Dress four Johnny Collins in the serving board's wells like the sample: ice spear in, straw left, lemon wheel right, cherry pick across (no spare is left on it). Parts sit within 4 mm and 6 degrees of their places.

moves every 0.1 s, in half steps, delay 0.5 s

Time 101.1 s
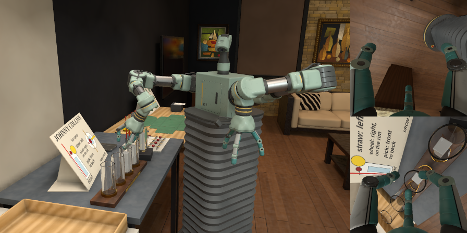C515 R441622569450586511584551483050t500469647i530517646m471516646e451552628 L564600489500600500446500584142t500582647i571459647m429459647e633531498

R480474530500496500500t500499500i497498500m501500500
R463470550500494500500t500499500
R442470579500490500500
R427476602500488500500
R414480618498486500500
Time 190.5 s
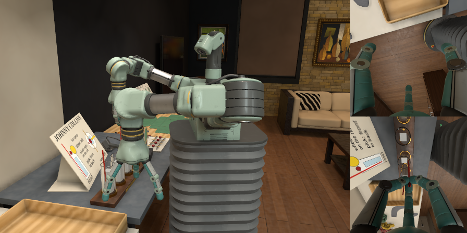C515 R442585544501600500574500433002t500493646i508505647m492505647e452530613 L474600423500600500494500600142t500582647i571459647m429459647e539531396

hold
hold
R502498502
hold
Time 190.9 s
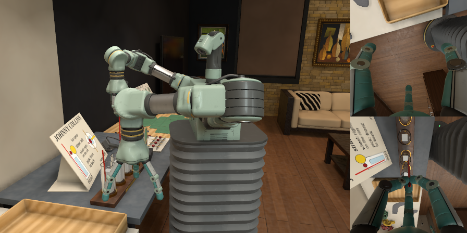C515 R441576544501600500574500433002t500493646i508505647m492505647e454524613 L474600423500600500494500600142t500582647i571459647m429459647e539531396

hold
R494500497
R487502494498500500500
R477510489
R473518487
R477530487
R485538488498500500500
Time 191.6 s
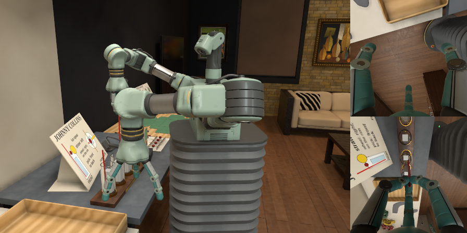C515 R441575544501600500574500433002t500493646i508505647m492505647e454524613 L474600423500600500494500600142t500582647i571459647m429459647e539531396

R493536489
R497532490496500501500
R501526490496500501500
R501524492
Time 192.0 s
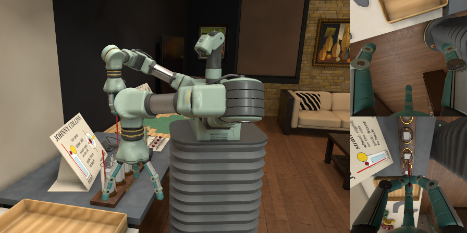C515 R437577542501600499574499433002t500493646i508505647m492505647e453525610 L474600423500600500494500600142t500582647i571459647m429459647e539531396

R502522496496500501500i491496495
R502520498
R502516502
R502514502
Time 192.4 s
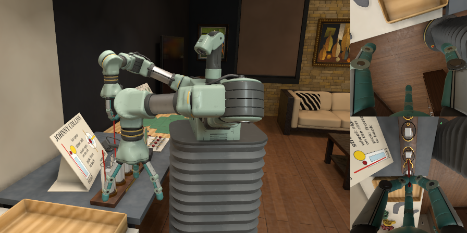C515 R436582540501600499574498433002t500493646i508505647m492505647e451529609 L474600423500600500494500600142t500582647i571459647m429459647e539531396

hold
hold
hold
hold
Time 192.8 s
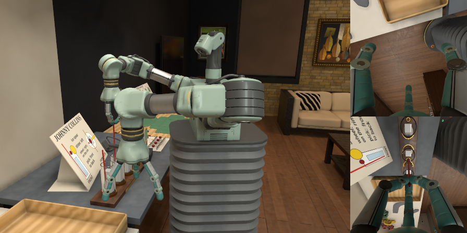C515 R435586539500600497574497433002t500493646i508505647m492505647e450532610 L474600423500600500494500600142t500582647i571459647m429459647e539531396

R504508502502500500500
R504522502
R504546502504500499500
R504562502504500499500
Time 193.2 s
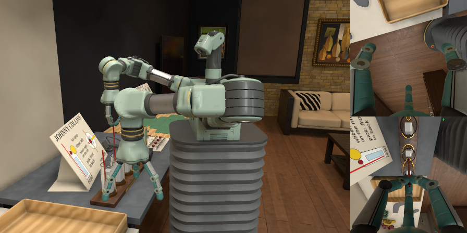C515 R435588539500600496574497433002t500493646i508505647m492505647e450533610 L474600423500600500494500600142t500582647i571459647m429459647e539531396

R504572502506500499500
R502572502506500499500
R504566502
R502560502504500499500
R504548502
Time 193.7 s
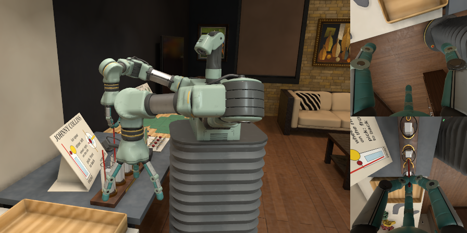C515 R436591539501600498574498433002t500493646i508505647m492505647e449536609 L474600423500600500494500600142t500582647i571459647m429459647e539531396

R502536502
R502522502
hold
hold
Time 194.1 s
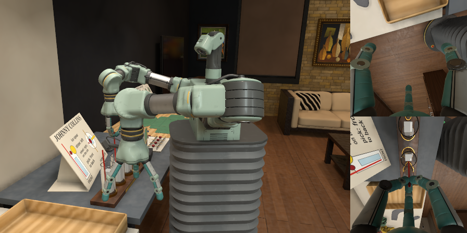C515 R436602539502600501574499433002t500493646i508505647m492505647e447542608 L474600423500600500494500600142t500582647i571459647m429459647e539531396

hold
hold
R502502498504500501500
R502508496506500501500
